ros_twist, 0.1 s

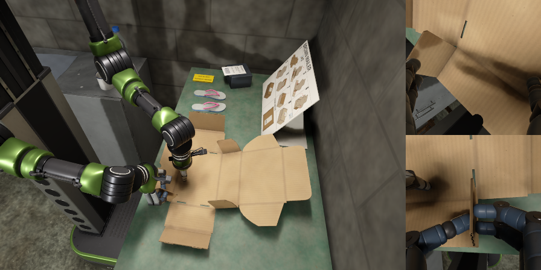R 379 -130 66, 31 13 -94, 3 -99 -12, 0, tips 0 -8 128, 12 8 130, -12 8 130. L 402 24 62, -19 55 -81, 28 -76 -58, 126, tips 0 79 144, 12 -74 146, -12 -74 146. Base. Camera 577 -499 804, -12 65 -75, 98 17 0

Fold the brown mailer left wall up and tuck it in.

right_twist: {linear: {x: 0.088, y: 0.001, z: -0.023}, angular: {x: 0.19, y: 1.29, z: -0.01}}
right_gripper: {position: 0.000}
right_thumb: {thumb_x: 0.000, thumb_y: 0.000, thumb_z: 0.000}
right_index: {index_x: 0.000, index_y: 0.000, index_z: 0.000}
right_middle: {middle_x: 0.000, middle_y: 0.000, middle_z: 0.000}
left_twist: {linear: {x: 0.000, y: 0.000, z: 0.000}, angular: {x: 0.00, y: 0.00, z: 0.00}}
left_gripper: {position: 0.126}
left_thumb: {thumb_x: 0.000, thumb_y: -0.012, thumb_z: 0.011}
left_index: {index_x: 0.000, index_y: 0.000, index_z: 0.000}
left_middle: {middle_x: 0.000, middle_y: 0.000, middle_z: 0.000}
cmd_vel: {linear: {x: 0.000, y: 0.000}, angular: {z: 0.00}}
